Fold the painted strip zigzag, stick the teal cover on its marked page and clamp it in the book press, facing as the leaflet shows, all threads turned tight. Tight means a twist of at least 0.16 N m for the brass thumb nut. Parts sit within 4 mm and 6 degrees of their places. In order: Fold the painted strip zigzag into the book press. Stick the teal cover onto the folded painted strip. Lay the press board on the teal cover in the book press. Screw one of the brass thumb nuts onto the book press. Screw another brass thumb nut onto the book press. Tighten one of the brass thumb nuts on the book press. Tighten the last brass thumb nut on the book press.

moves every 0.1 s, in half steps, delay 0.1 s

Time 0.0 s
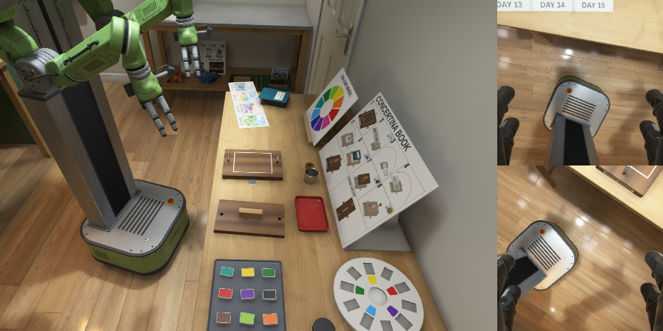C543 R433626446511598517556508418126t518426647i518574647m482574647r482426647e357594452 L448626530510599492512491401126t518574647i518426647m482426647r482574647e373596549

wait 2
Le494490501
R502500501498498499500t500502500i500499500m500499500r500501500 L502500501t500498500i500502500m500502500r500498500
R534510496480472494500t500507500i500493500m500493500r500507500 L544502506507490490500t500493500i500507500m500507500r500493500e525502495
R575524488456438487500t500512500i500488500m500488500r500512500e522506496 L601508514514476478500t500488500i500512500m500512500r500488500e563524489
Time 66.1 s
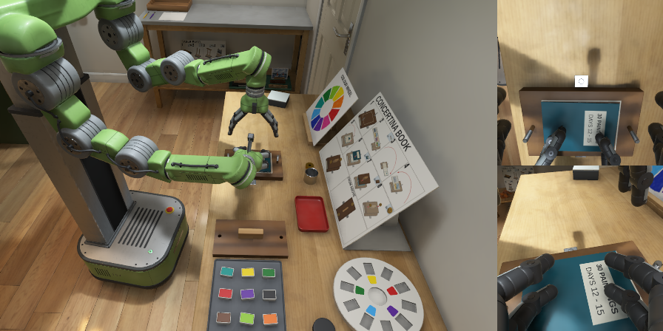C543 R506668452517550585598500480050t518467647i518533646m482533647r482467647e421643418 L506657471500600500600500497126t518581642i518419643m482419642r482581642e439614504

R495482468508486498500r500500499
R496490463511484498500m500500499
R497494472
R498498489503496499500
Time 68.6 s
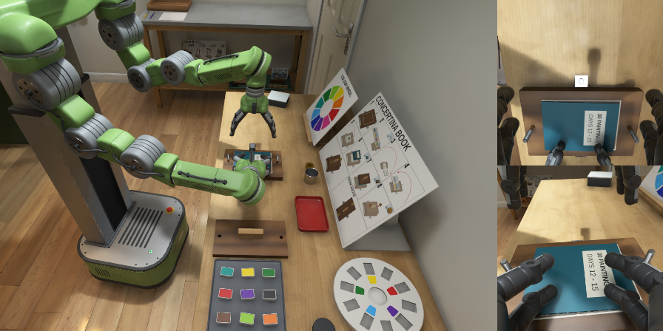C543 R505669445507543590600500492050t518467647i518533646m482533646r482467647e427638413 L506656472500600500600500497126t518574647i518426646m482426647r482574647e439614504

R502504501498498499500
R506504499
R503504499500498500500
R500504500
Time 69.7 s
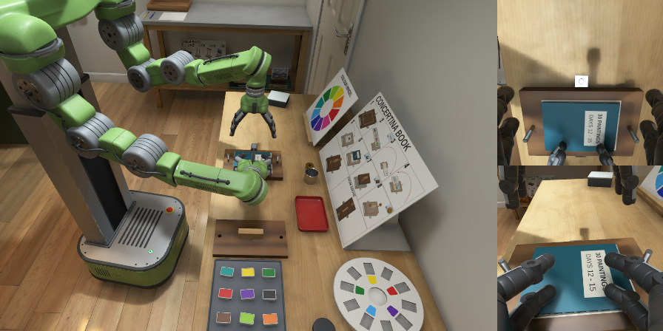C543 R506668445506543590600500493046t518469647i518531646m482532646r482468646e429637412 L506657471500600500600500497126t518574647i518426646m482426647r482574647e439614504

R497454464498500499500t500501500i500500501m500499500r500501500
R494442433497504501500t500507498i500490498m500490498r500510498
R491446410491522511500t500501500i500499500m500498500r500502500
R488462398482544519500t500505499i500492498m500493499r500507499
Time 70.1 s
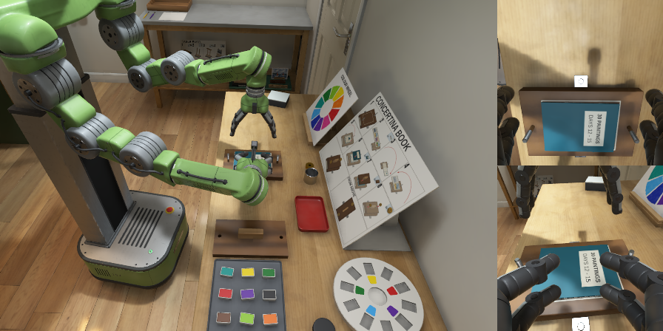C543 R506659432511546588599502486034t518475646i518524646m482525645r482474645e428631407 L506657471500600500600500497126t518574647i518426646m482426647r482574647e439614504

R486474395475566527500t500497501i500504501m500503501r500498501e438516488
R484482393472580532500r500498501e436522498
R484486393469584535500e448514506
R487486393467584536500e467502507
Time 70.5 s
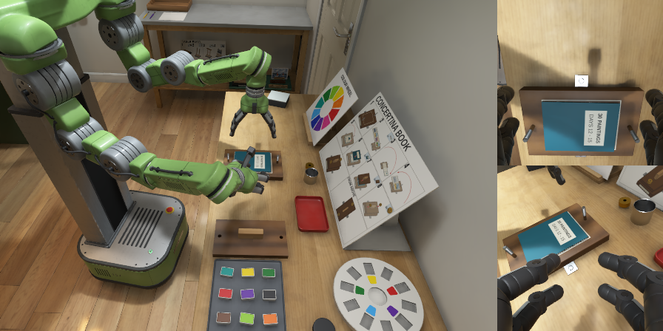C543 R504655409539567563576515437039t518472647i518527647m482528646r482473646e415634406 L506656471500600500600500497126t518574647i518426646m482426647r482574647e439614504

R491486395467586536500
R492488393467586536500
R492488393467586536500
R492486401468582534500
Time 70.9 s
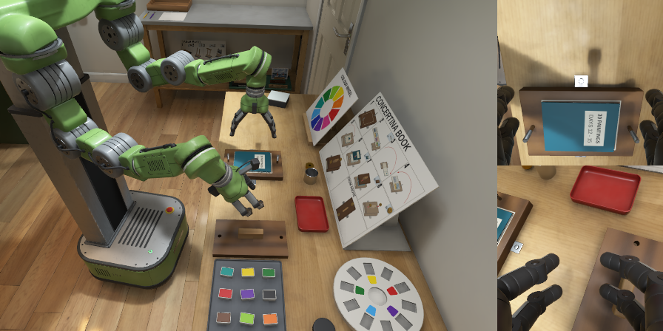C543 R502654384545588518522509403040t518472647i518528647m482528646r482472647e413631408 L506656471500600500600500497126t518574647i518426646m482426647r482574647e439614504

R495490439478554522500
hold
R500500500
hold
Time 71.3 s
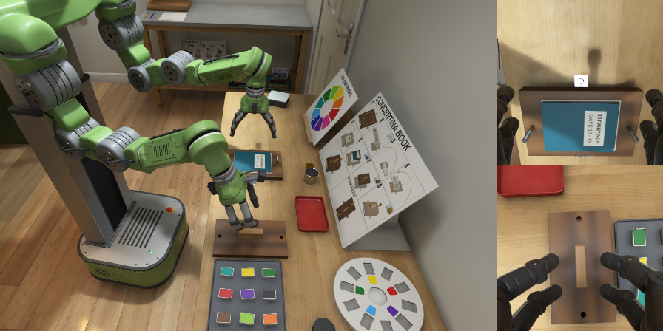C543 R502653376538593500497501400040t518472647i518528647m482528646r482472647e416628408 L506657471500600500600500497126t518574647i518426646m482426647r482574647e439614504

R498504503t500503500i500497500m500498500r500503500
R502538504499498502500t500504499i500494499m500495499r500506499
R505572503t500515495i500478493m500478493r500522493
R506578502500498500500t500502500i500498500m500497500r500501500
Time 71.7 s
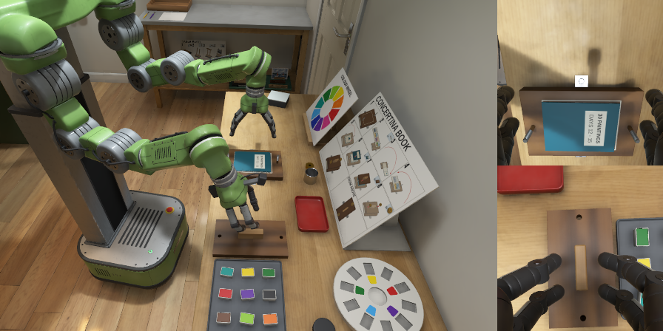C543 R502660376537593500498501400026t518478645i518520645m482521645r482480645e415631409 L506656471500600500600500497126t518574647i518426646m482426647r482574647e439614504

R502564501498498499500t500509498i500488496m500488497r500512496
R499548502t500494502i500509503m500509503r500490503
R498538503m500507502
R498520503t500493502m500509503r500490503
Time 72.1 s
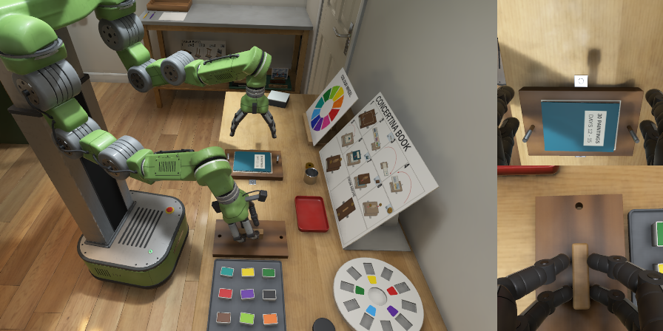C543 R503672376537593500499500400025t518479645i518520645m482521645r482480645e414637409 L506656471500600500600500497126t518574647i518426646m482426647r482574647e439614504

Rm500504501r500496501
R499500502
hold
Rt500502500i500498500m500498500r500502500
Rt500505500i500496500m500496500r500504500
Ri500496500
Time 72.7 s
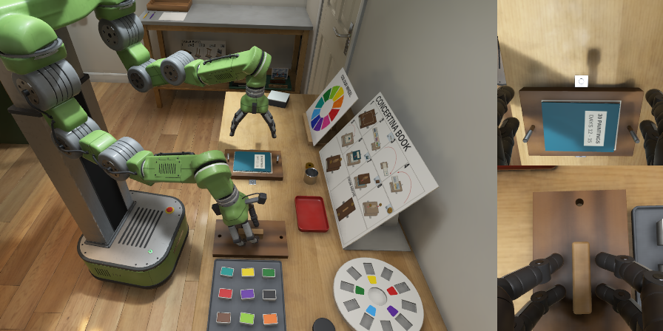C543 R503673376537593500499500400028t518478646i518522646m482523646r482477646e414637410 L506656471500600500600500497126t518574647i518426646m482426647r482574647e439614504

Rt500505500i500496500m500496500r500504500
Rt500504500i500496500m500496500r500504500
Rt500504500i500496500m500496500r500504500
Rt500504500i500496500m500496500r500504500
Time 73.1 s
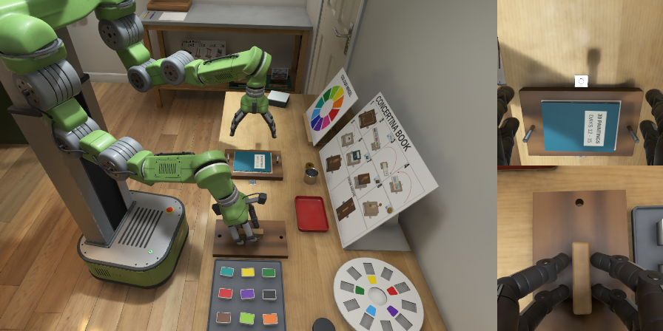C543 R503673376537593500499500400018t518484646i518518646m482519646r482481646e414637410 L506656471500600500600500497126t518574647i518426646m482426647r482574647e439614504

Rt500504500i500501500m500496500r500504500
Rt500502500i500501500m500495500r500504500
Rt500499500m500500501r500504500
Rm500501500r500504500
R499500502t500508497i500489496m500489496r500509496
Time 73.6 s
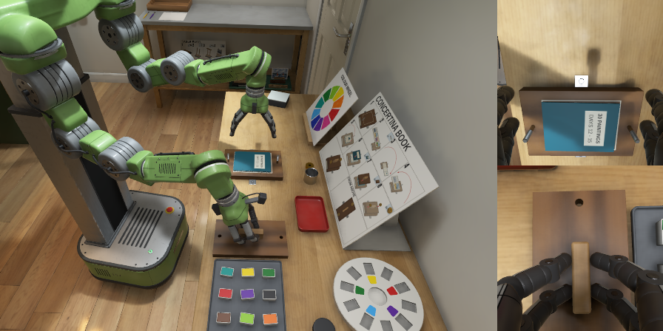C543 R503673376537593499499500400018t518484647i518518647m482517647r482485647e414637410 L506656471500600500600500497126t518574647i518426646m482426647r482574647e439614504

Rt500522490i500471486m500471485r500527485
Rt500531481i500458472m500456471r500541471
Rt500531481i500458472m500457471r500541471
Ri500458472m500457471r500541471
Rt500532480i500457470m500455469r500542469
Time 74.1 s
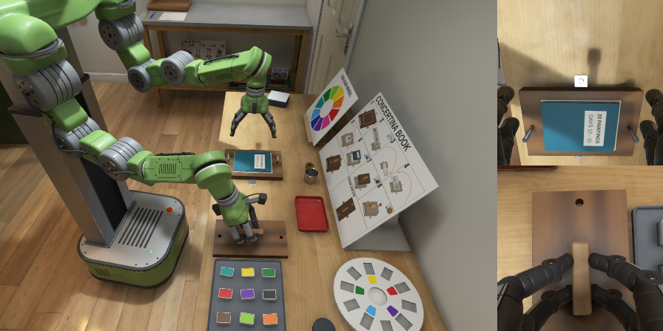C543 R503673376537593500499500400011t518488646i518515645m482515646r482488645e414637410 L506656471500600500600500497126t518574647i518426646m482426647r482574647e439614504

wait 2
R497480501 L498500506488460504500t500494500i500506501m500506500r500494500e505504511
R497464501e509490494 L498500511477418509500t500489500i500512501m500511500r500488500e501506527
R498452503 L496500514471400512500t500489500i500512500m500511500e493512536
R497452508 L494500516471400512500t500491499i500510499m500511499r500490499e486520536
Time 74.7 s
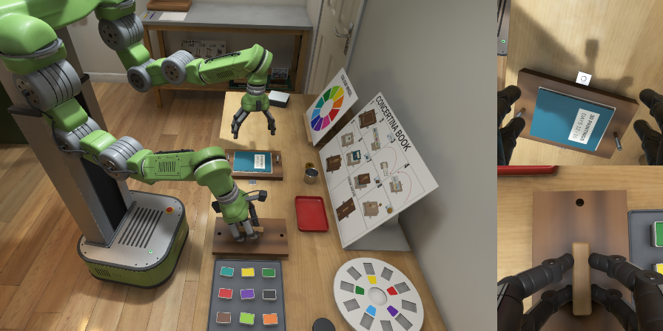C543 R503668376537593500499500400011t518488645i518515645m482515646r482488645e415636409 L506657472498599487591507541111t518564647i518437647m482436647r482564647e438616509

R498448521 L494498516471400514500t500494499i500510499m500511499r500490499e478528536
R500456536 L494500516472400517500t500495500i500511500m500511500r500489500e478530533
R500472558 L496502514471402526500t500494500i500512500m500512500r500488500e483526532
R500482572 L497502512469406535500t500493500i500512500m500513500r500488500e489520531
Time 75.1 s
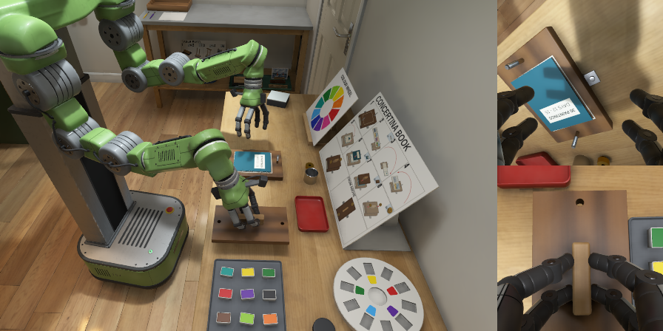C543 R503660382538593499499500400011t518488645i518515645m482515646r482488645e415633412 L505657474503594466539530587091t518556647i518449647m482450647r482551647e432622516

R500488579e497500519 L497502512468408541500t500492500i500512500m500512500r500488500e493526529
R501488578 L497500512467410543500t500492500i500512500m500512500r500488500
R501488578 L494502513466410544500t500491500i500512500m500512500r500488500
R500488579 L494502513466412547500t500491500i500511500m500510500r500489500
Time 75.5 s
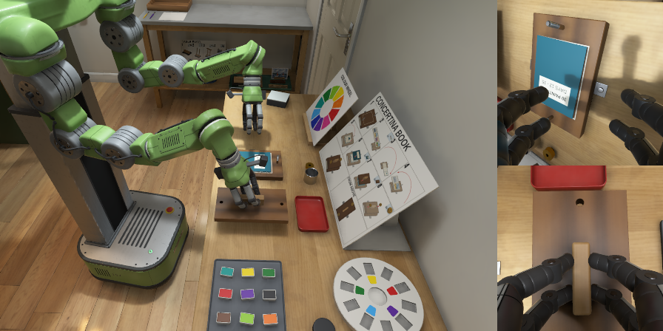C543 R504658399538593499499500400011t518488645i518515645m482515646r482488645e413633419 L505657476505585447468552580066t518546647i518464647m482464647r482536647e428625522

R498488578 L494502513466418554500t500491500i500505500m500505500r500495500
R499490577503502499500 L495502511466424562500t500489500i500504500m500503500r500496500
R501490578 L498504511464426565500t500499500m500502500
R501490578 L496504509463428567500t500496499i500510498m500510498r500490498
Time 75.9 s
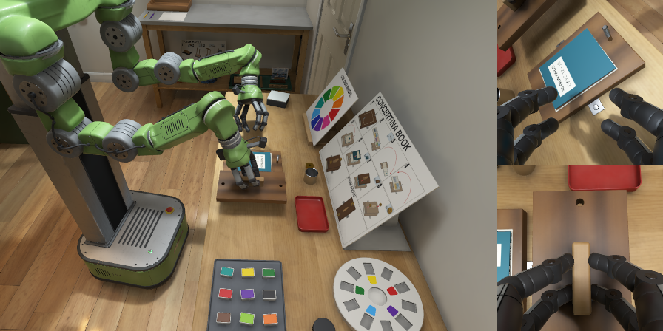C543 R504656415538593500498500400011t518488645i518515645m482515646r482488645e412633425 L504657478506572431414539532049t518535647i518470647m482470647r482530647e424626527

R501488578500500500500 L495502511463430567500t500497500i500501500m500501500r500499500
R498488571 L493502510465434563500t500495500
R498492547 L496500507478458540500t500495500
L496500502492484516500t500496499i500506499m500506499r500494499
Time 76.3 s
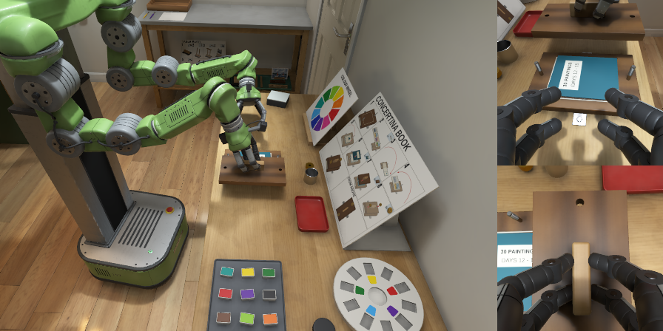C543 R504655429538593499498500400011t518488645i518515645m482515646r482488645e412632431 L504658479512558420401501486043t518531647i518472647m482472646r482528647e419631529

Lt500498500i500499500m500499500r500501500
hold
hold
hold
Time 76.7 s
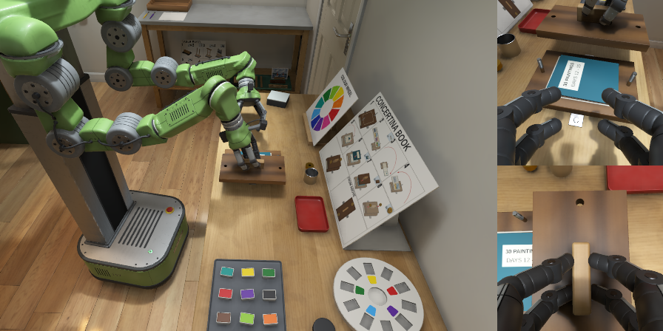C543 R504655429537593500498500400011t518488645i518515645m482515646r482488645e412632431 L504658479512558419401500485041t518529646i518472646m482472646r482528647e419631529

L494496501
R497496498
L496498499
hold
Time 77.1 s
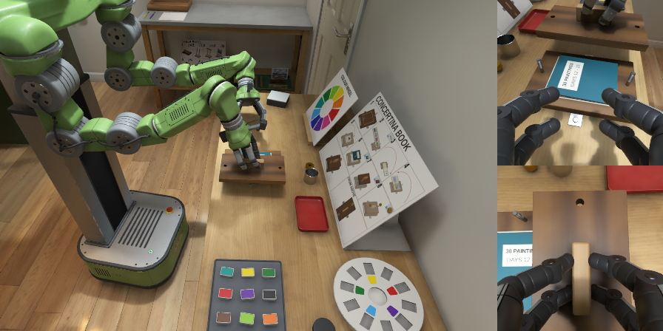C543 R504655428538593500498500400011t518488645i518515645m482515646r482488645e412632431 L503657479513558419401500485042t518529647i518471646m482471646r482529647e419632529

hold
hold
R499498531
R499500562
R499500577
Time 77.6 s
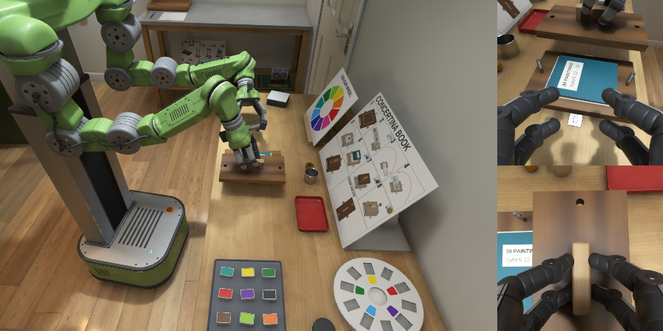C543 R504655432538593500498500400011t518488645i518515645m482515646r482488645e412631433 L503657479512558419401500485042t518529647i518471646m482471646r482529647e419632529

R499500577
R501500575
R501502568i500456470r500542471
R499508545
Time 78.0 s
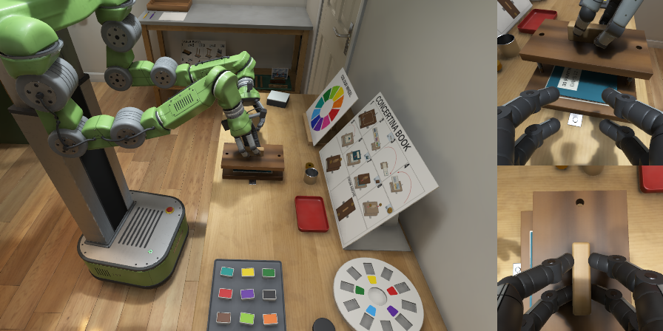C543 R505656448538593499498500400011t518488645i518515645m482515646r482488645e412631439 L503657479512558419401500485042t518529647i518471646m482471646r482529647e419632529

R497512519
R497506505
hold
hold
